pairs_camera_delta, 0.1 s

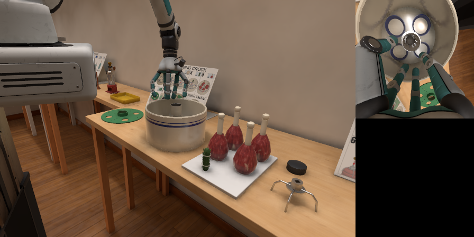R -32 -104 877, -1 99 13, -91 -6 41, 88, tips 0 -65 146, 24 -3 155, 38 52 146, -13 22 156, -26 -2 155. Base. Camera 1269, 2 -93 -36

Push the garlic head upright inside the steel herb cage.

position x=+2 y=+0 z=+0 rotation rx=-0.1 ry=-0.6 rz=-0.7 thumb thumb_x=+0 thumb_y=+0 thumb_z=+0 index index_x=+0 index_y=+0 index_z=+0 middle middle_x=+0 middle_y=+0 middle_z=+0 ring ring_x=+0 ring_y=-1 ring_z=+0 little little_x=+0 little_y=-1 little_z=-1 | base forward=+0 left=+0 turn_left=+0.0
